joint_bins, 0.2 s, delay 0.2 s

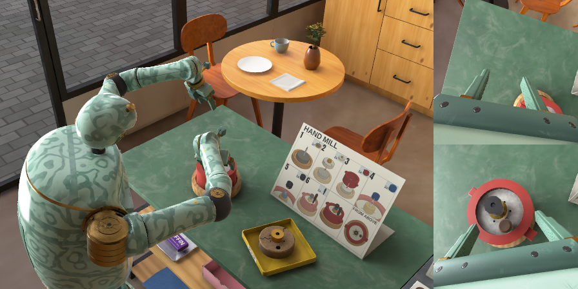R joints 94 -10 -90 74 -135 71 12, 514 225 897, 30 47 -83, 84 -54 1, 106. L joints 90 74 -63 99 105 -109 -95, 552 488 995, 37 19 -91, 47 -88 1, 60. Torso joints 240. Base. Camera 115 -1107 2034, 23 77 -60, 96 -29 0

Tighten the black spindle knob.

129 128 129 128 129 129 128 255 128 128 128 128 128 128 128 139 128 128 128 128
